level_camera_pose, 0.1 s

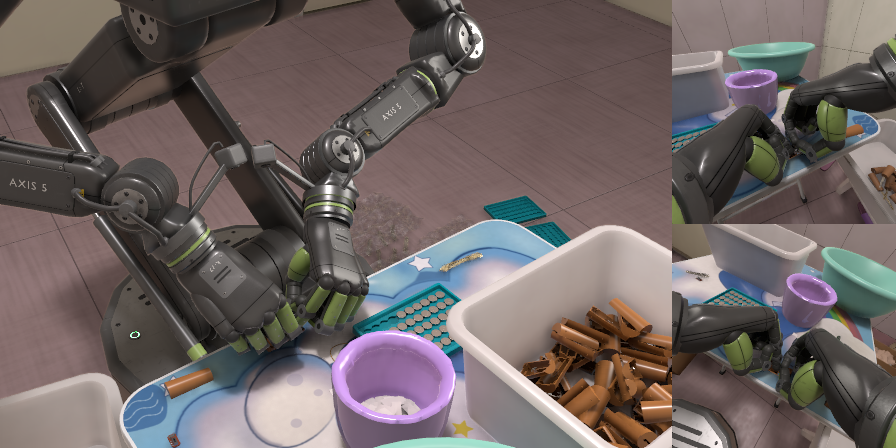R -67 608 627, 26 93 24, 69 0 -72, 0, tips 17 40 106, 20 51 107, 6 44 68, -10 41 60, -21 41 54. L -49 611 626, -43 79 -43, -49 20 85, 0, tips 21 -44 81, 19 -38 120, 6 -44 75, -10 -40 66, -22 -39 60. Camera 624, 0 59 81, 100 0 0
R483652407526593524569500428000t500500500i500500500m500500500r500500500l500500500 L488653407457579457451520585000t500500500i500500500m500500500r500500500l500500500

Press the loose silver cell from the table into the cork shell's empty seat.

Rt500502499i500498499r500500501 L488656408458580458451519585000i498492503l500500501
